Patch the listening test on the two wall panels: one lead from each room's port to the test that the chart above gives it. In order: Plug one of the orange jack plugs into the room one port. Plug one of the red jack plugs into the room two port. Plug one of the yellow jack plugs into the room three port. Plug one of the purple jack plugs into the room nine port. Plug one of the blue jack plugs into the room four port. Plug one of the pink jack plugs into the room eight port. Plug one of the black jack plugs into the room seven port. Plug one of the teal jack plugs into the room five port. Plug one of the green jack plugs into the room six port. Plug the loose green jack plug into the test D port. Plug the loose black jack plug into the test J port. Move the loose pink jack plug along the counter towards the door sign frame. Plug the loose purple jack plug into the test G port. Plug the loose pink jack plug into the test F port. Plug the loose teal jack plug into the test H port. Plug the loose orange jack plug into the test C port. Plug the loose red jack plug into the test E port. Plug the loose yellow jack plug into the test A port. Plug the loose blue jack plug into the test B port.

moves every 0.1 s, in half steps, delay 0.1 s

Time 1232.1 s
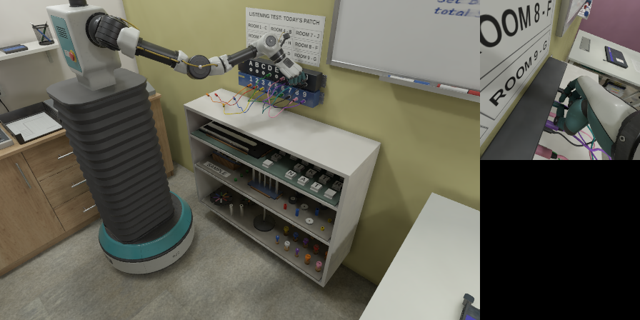C535 R560627570523593527573502432003t515534605i518560609m507545562r490543556l478542551e453598554

R479468491498498500500
R462464495491490495500t499498501i499502500m500500501r500499501l500500501
R441472506483478494500t502501500i499504500m500499505r500498503l501498503
R421484532481466491500t503502499i499503499m500498507r500497504l501497505
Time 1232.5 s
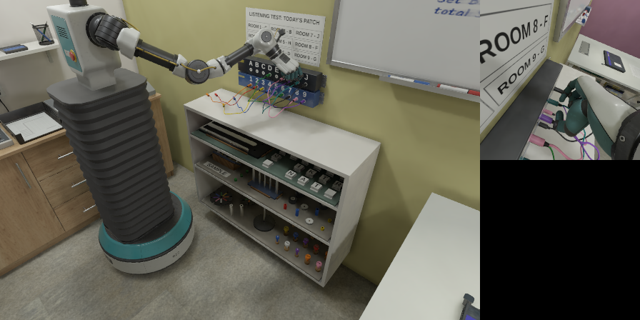C535 R554622570523594524577498436011t513528607i518562609m507545563r490543557l477542552e452602550

R406490554481458489500t503502499i500501499m500498508r500499506l501499503
R398496569487460490500t502501500m500500506r500499504l500500502
R395500576493462493500m499500504r500500504l500500502
R395504576499464496500
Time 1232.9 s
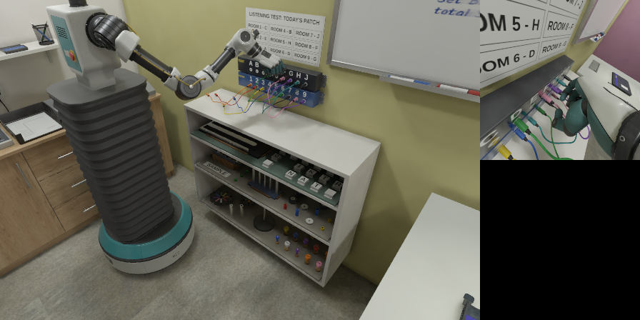C535 R535621582524595520591485461009t517530606i518564608m507543572r490540563l478540556e443616543

R395510572504466499500r500500502l501500502
R396522566510468501500m500500501
R399536557511468506500r500500501l501500501
R413552543511472510500l500500501
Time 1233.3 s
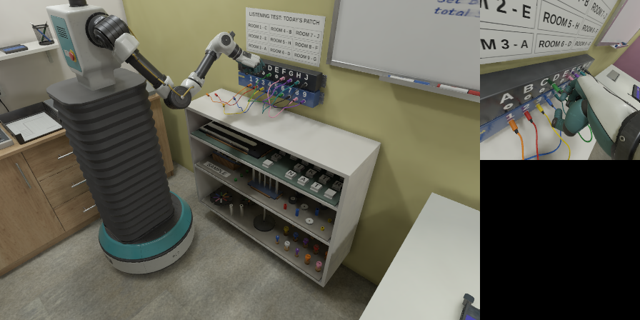C535 R512625597519594529598485484008t517530607i518564608m506543574r490540565l479540558e430627544

R432562527508476513500
R447562515506482513500l500499501
R460552509505486511500
R477532505503492508500
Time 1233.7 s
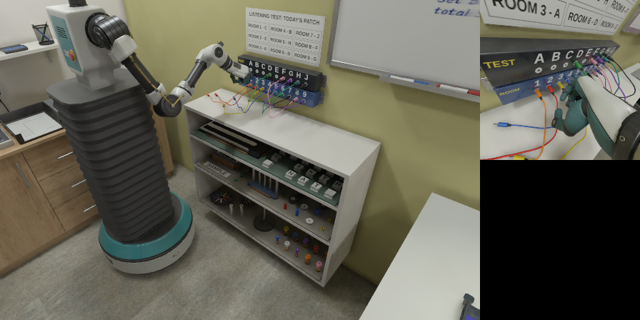C535 R498638602506593535600494499008t517530607i518564608m506543574r490540566l478539559e420634538

hold
hold
R498496500
hold
B494505508
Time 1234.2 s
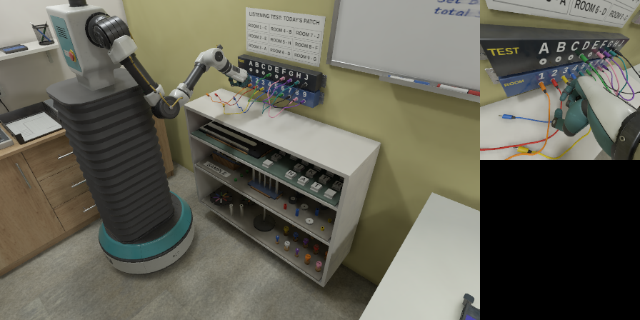C535 R496641602502593536600497502008t517530607i518564608m506543574r490540566l478539560e418635536

B484513521
B474521533
B469525539
B470524537
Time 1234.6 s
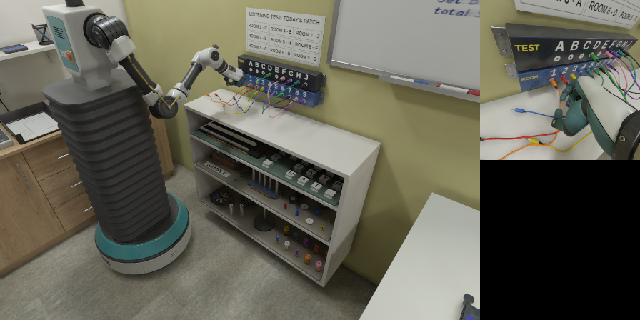C535 R488642610500593536600498507008t517530607i518564608m506543574r490540566l478539560e411635539

B478518528
B489509514
hold
hold
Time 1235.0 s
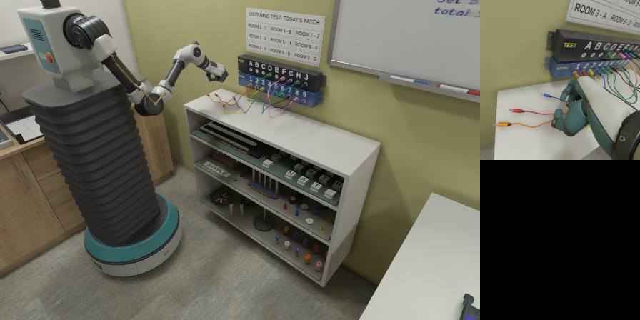C535 R467639618498593537599496516008t517530607i518564608m506543574r490540566l478539560e402635542

hold
hold
hold
hold
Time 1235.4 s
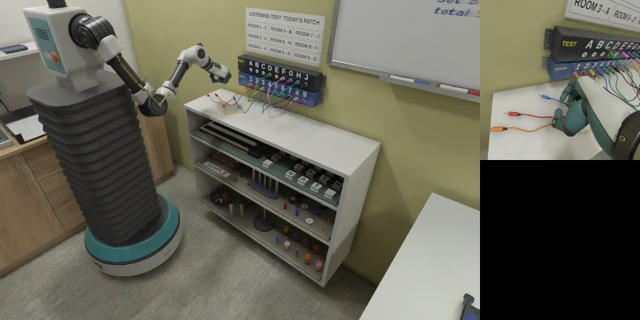C535 R471641619497593536599497516008t517530607i518564608m506543574r490540566l478539560e402635542

hold
hold
hold
R490508515500494500500
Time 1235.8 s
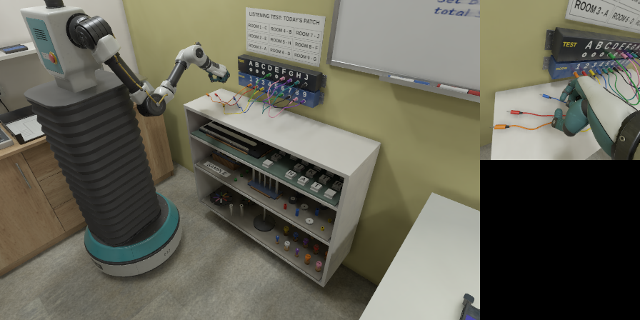C535 R470641619497593536599497516008t517530607i518564608m506543574r490540566l478539560e402635542

R480520530500490500500
R470530542500484500500
R463538551500480498500
R455548562502476498500
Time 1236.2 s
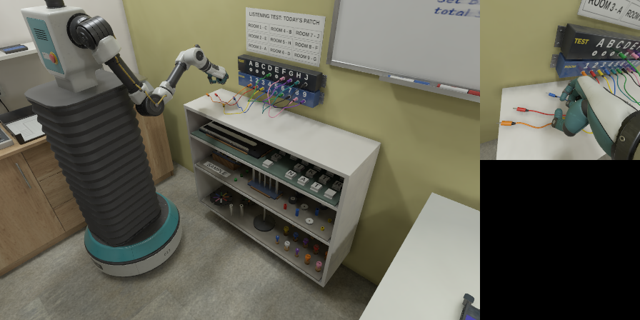C535 R467645624494593536597497523008t517530607i518564608m506543574r490540566l478539560e398636547

R450554570502474498500
R450554568500474498500
R453548560500478498500
R459540551500482498500
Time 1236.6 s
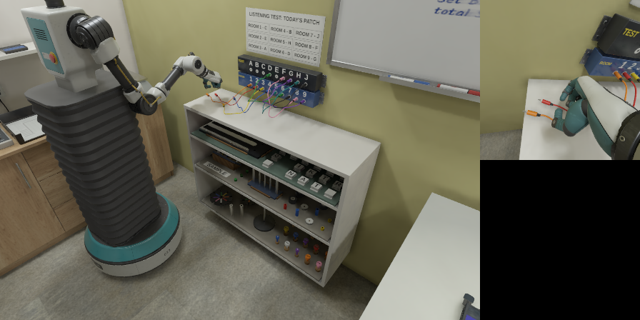C535 R457657638488593535591496540008t517530607i518564608m506543574r490540566l478539560e387638556

R464534539500484498500
R476528525500490498500
R486524514500496498500
R493516505500498498500
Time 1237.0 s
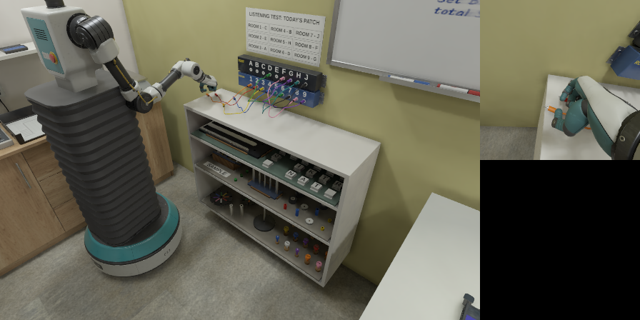C535 R449666647486593533586495551008t517530607i518564608m506543574r490540566l478539560e381639562

R496510499
hold
hold
hold
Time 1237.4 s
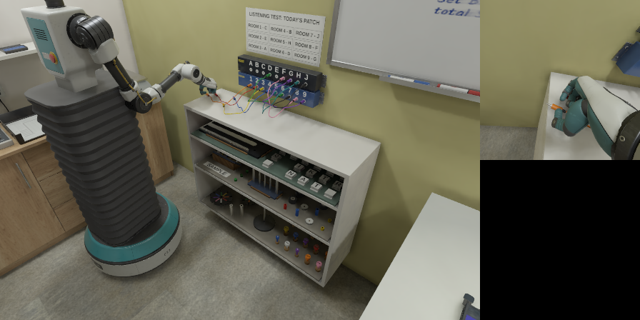C535 R449669648486593533586495551008t517530607i518564608m506543574r490540566l478539560e380639562

R498502498504502503500
R499508496509502505500
R499510494511502506500
R499506494509502505500
R496508497
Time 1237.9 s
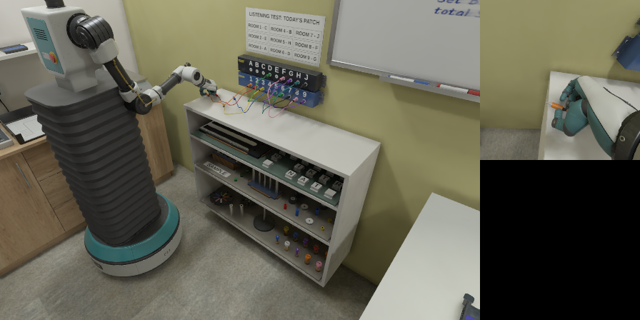C535 R449670647484591538586495550008t517530607i518564608m506543574r490540566l478539560e381639559

R494510499502500500500
R492506499
R490500497
R489496494
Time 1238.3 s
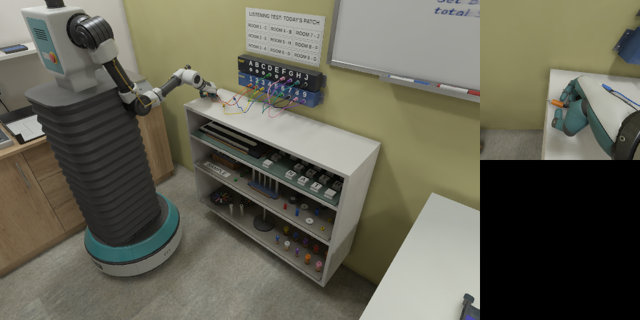C535 R448673646482590540587495550008t517530607i518564608m506543574r490540566l478539560e380640557

R487498494
R492500497
R498504500
R500504500
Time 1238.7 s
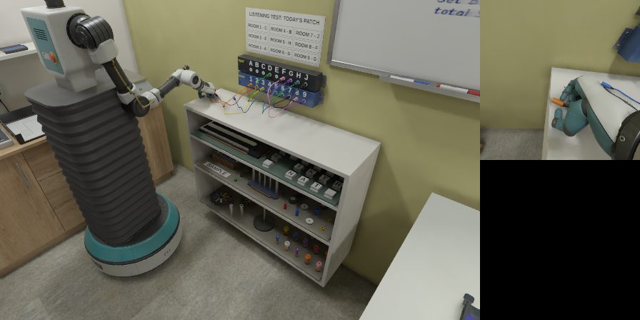C535 R446673646482590540587495550008t517530607i518564608m506543574r490540566l478539560e379640556

R500504500
Rt500505500i501495500
hold
Ri500494499
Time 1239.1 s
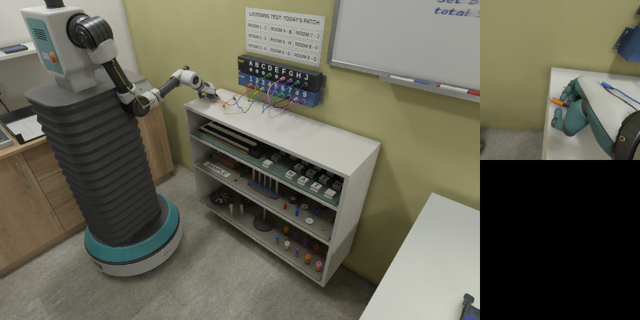C535 R447673645483590541587494550007t518531606i518563608m506543574r490540566l478539560e379640556

Ri500494500
Rt499500501i500499500
Rt499500499i500497498m500501500l501500499
Rt500503497i502494496m500500497r500500497l501501498
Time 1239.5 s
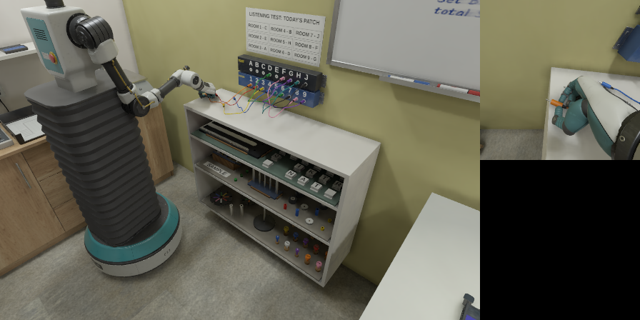C535 R447673646483590541587494550001t518534606i518558609m506543574r490540566l478539560e379640556

Rt500506496i502492495l501500497
Rm500500497r500500497l501500497
Rt500508497i501492496m500500497r500500497
Rm500500497r500500497l501500498
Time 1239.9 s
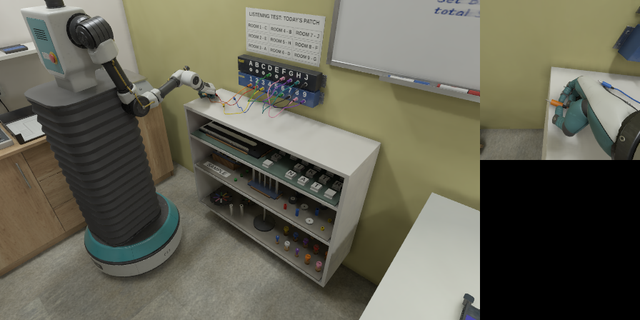C535 R447674646483590540587495550000t519535605i519557607m506543571r490540563l479539557e379640556

Ri501491496m500500497r500500497l500500498
Rm500500497r500500497l500500498
R498496500t501510496i502490495m500500497l500501498
R505480497500504500500t501516491i503484490r500501498
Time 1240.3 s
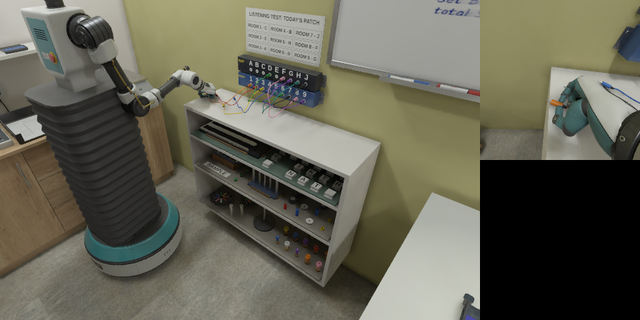C535 R447673646483590540587495550000t518535605i519556607m506543567r490540559l479539554e379640556

R514458490500508500500m500501498l500501499
R536442477498520500500t501512494i500488493m500501498r500501498l500501498
R558440464496532501500t501508496i501492495m500501498
R573434452494540499500m500501498r500501499l500501499
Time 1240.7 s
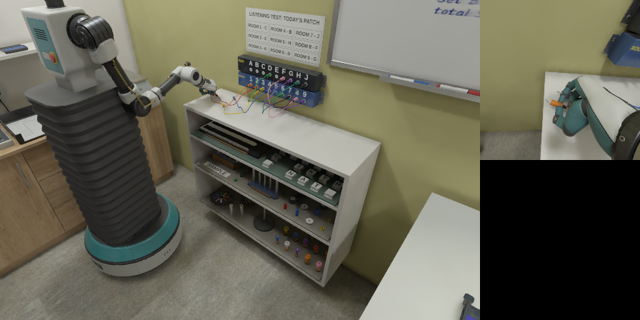C535 R451666643485590541590495543000t518535606i521556608m506544564r490541557l479541552e381640556

R581428442494546499500
R583428437494550497500t502509495i500491494r499502499
R584430435494552497500t502511494i501490493
R582432435497550495500t502513493i503488493m500500501
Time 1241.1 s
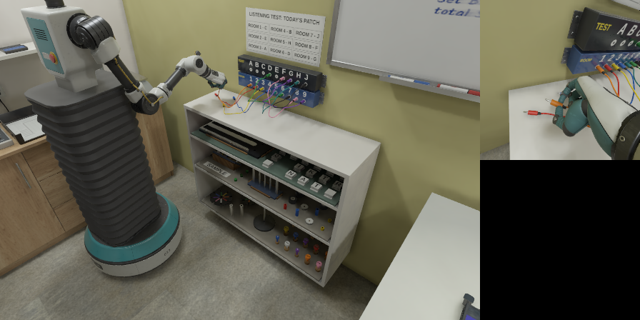C535 R469652631499592540599496511000t518535606i519556608m506545562r490542556l478541551e392637554

R582434433497550495500t502515492i503487492
R584438431497550495500t502517490i503485490
R584442431499550496500t502518489i504483488
R584446431499548494500
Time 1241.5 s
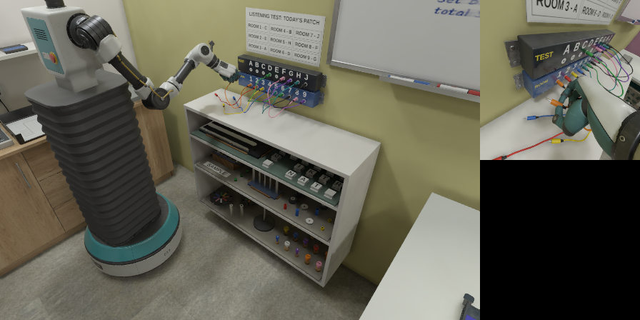C535 R488639616516592535596493474000t519535606i519556608m506545563r490543556l478542551e405631554

R582452435499542494500
R575460442501536496500t502516490i503485490
R563470452503530496500t502514492i503486491m500500499
R549480466503522496500t502513493i503488492
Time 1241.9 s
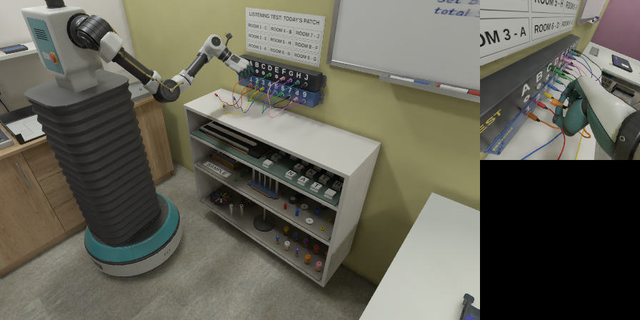C535 R507629602530591528583490445000t519536605i519556608m506545563r490543556l478542551e418623554

R536488477500514498500t501508496i501492496r500501499
R519494491500508498500
R508500499
R501500504t501508496
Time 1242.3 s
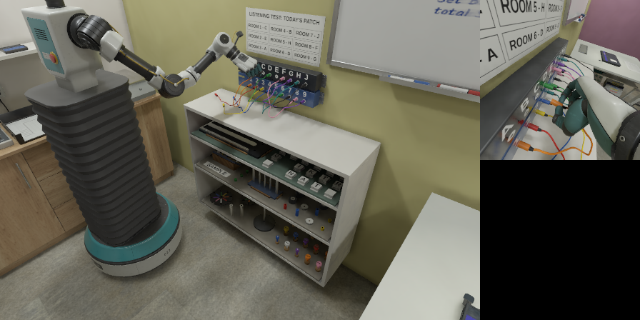C535 R516627596534591525575490435000t519535606i519556608m506545562r490543555l478542551e422618555

hold
hold
hold
hold
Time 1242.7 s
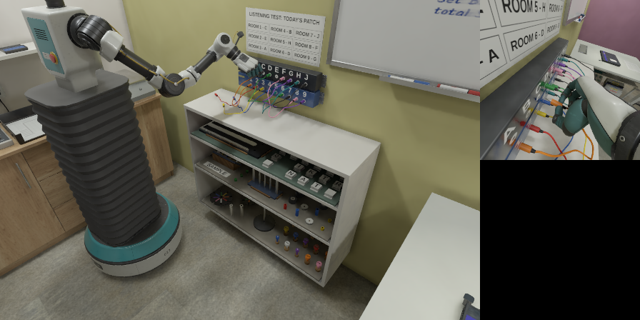C535 R517627597535590525575489435000t519535606i519556608m506545562r490544555l478542551e422618556

hold
R500498502495498505500
R503500505491496509500
R505498509489494509500
R505498509491496507500
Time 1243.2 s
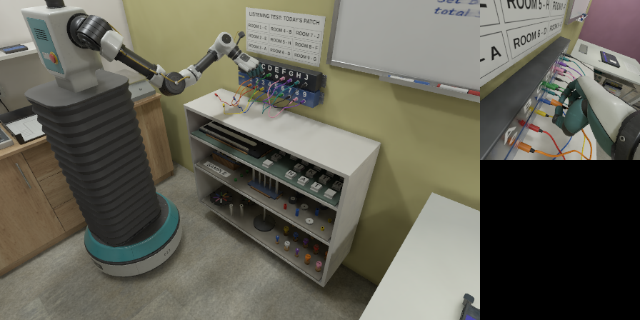C535 R517628597531592523576490436000t519535606i519556608m506545562r490544555l478542551e423617558

R503498506495498503500
R503496506
R505494507
R505496507
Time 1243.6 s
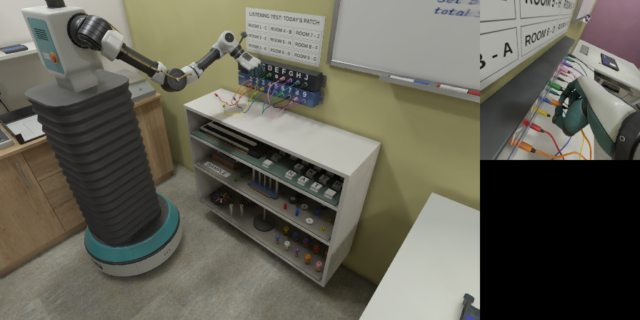C535 R519629599527594519578490438000t519535606i519556608m506545562r490544555l478542551e424614562

R501496506
hold
hold
R498496500
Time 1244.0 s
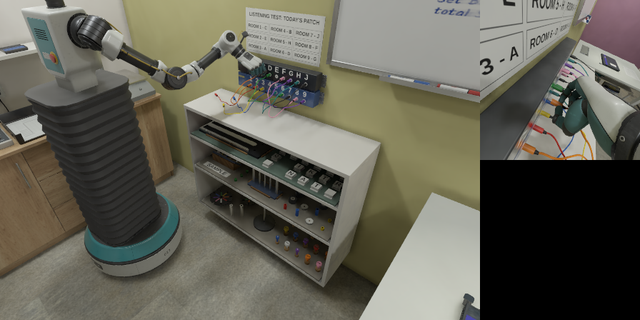C535 R520628600528594519578490438000t519535606i519556608m506545562r490544555l478542551e424613563

hold
hold
R496494499498498500500t501509495i502491494m500500501r500500501
R496494499498496500500t501510495i502490494
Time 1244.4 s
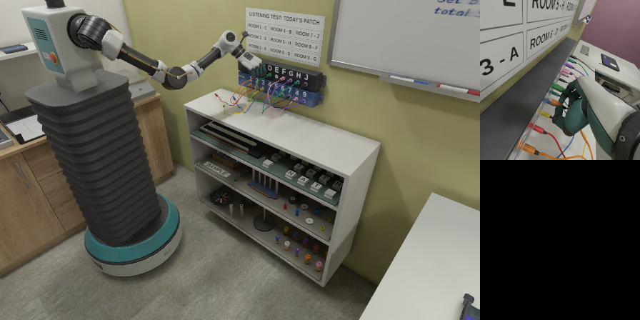C535 R520628600528594519578490438000t519535606i519556608m506545562r490544555l478542551e424613564

Rt501512495i502489494
hold
Rt501512494
R498494502i503488493
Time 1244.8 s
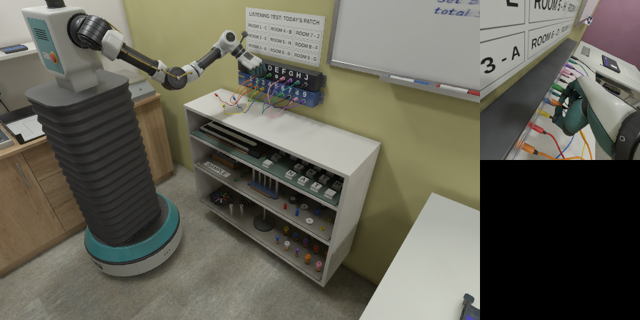C535 R520628600527594519579489440000t519536606i518556608m506545563r490543556l478542551e424613563

hold
hold
R499496504
R501496508
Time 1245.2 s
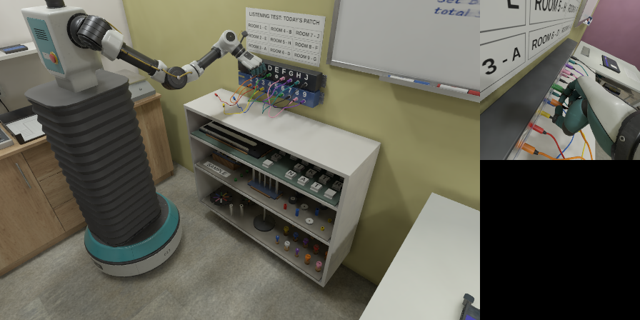C535 R520628600527594519579489439000t519536606i518556608m506545563r490543556l478542551e424613564

R503494508t501513493i503487492
R503496510t502515491i504485490
R503496510t502517489i504483488
R503496510t503519487i505480486
